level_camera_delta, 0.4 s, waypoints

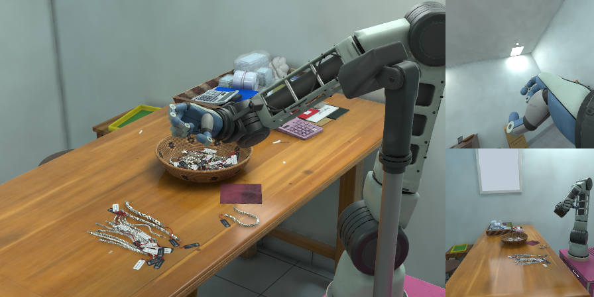R -76 564 1262, -21 5 -98, -81 -57 14, 26, tips 13 12 91, 13 64 92, 5 37 62, -8 34 56, -18 32 51. Camera 951, -1 43 90, 100 1 0

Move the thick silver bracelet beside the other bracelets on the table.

R518529541539494531492t501506499i501495500m500500500r500500500l500500500
